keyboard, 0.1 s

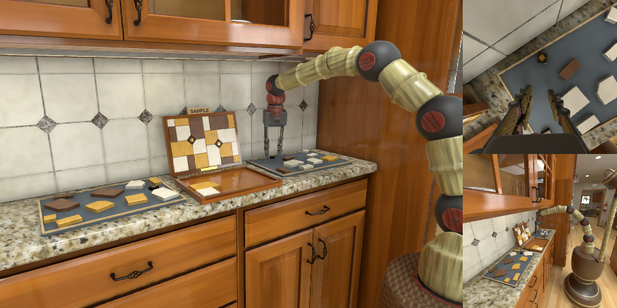R 171 293 1248, -1 99 15, 100 1 1, 35. Base. Camera 351, 0 23 97, 100 2 0

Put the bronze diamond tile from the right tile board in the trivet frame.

> d2 w18 e2 x2
